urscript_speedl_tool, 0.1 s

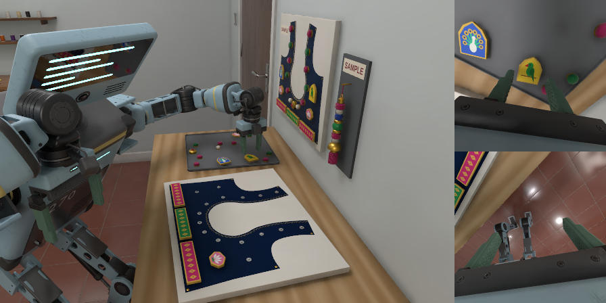R -294 372 501, 0 100 0, -36 0 -93, 110. L 86 538 1146, 0 100 0, 88 0 47, 56. Base. Camera 590, -1 43 90, 100 1 0

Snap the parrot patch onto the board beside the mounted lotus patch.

speedl(in_tool([0.000, 0.000, 0.000, 0.00, 0.00, 0.00]), a=5) # right
rq_move(0) # right
speedl(in_tool([0.003, -0.002, 0.081, 0.00, 0.00, 0.00]), a=5) # left
rq_move(125) # left
set_base([0.000, 0.000, 0.00])
